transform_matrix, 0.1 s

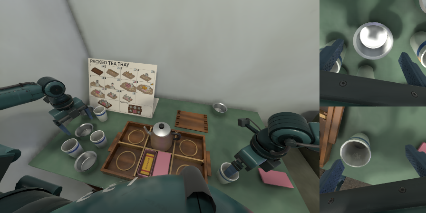R 322 -218 106, 0 1 -100, 61 -79 -1, 110. L 352 468 89, 0 0 -100, 95 -31 0, 99. Base. Camera 110 19 527, 71 17 -69, 24 -97 0
right matrix: 0.791 0.611 -0.004 0.322 0.611 -0.791 0.006 -0.218 0.000 -0.007 -1.000 0.106; gripper: 0.110
left matrix: 0.311 0.950 -0.004 0.352 0.950 -0.311 -0.002 0.468 -0.003 -0.003 -1.000 0.089; gripper: 0.099
base: 0.000 0.000 0.000

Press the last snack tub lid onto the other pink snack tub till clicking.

right matrix: 0.908 0.419 -0.001 0.333 0.419 -0.908 -0.002 -0.283 -0.002 0.002 -1.000 0.101
left matrix: 0.311 0.950 -0.004 0.352 0.950 -0.311 -0.001 0.468 -0.002 -0.003 -1.000 0.089
